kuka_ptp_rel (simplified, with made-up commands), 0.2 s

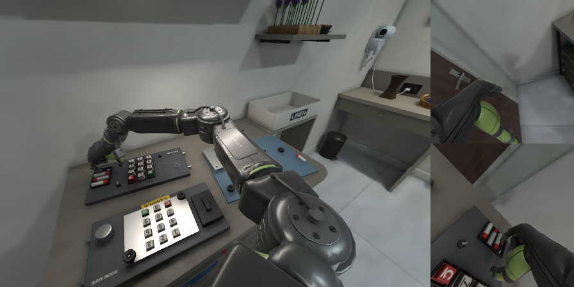R joints 94 37 -97 67 100 -46 -35, 662 -195 54, 25 -16 -96, 54 84 0, 37, tips 15 10 124, 19 81 126, 6 43 74, -10 41 66, -21 39 59. L joints 19 86 20 111 87 -93 19, 385 445 226, 0 0 -100, -100 0 0, 96, tips 15 12 123, 21 -106 124, 4 -106 125, -13 -107 122, -28 -104 102. Torso joints 291. Base. Head -54 35. Camera 72 -70 477, 48 -66 -58, -81 -58 0

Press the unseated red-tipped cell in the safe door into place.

R: PTP_REL {A1 -1.84, A2 -2.89, A3 3.74, A4 -8.91, A5 7.56, A6 -6.66, A7 -6.02}
R: GRIP(37.1)
R: SET_index({index_x -3.2, index_y 1.6, index_z -0.1})
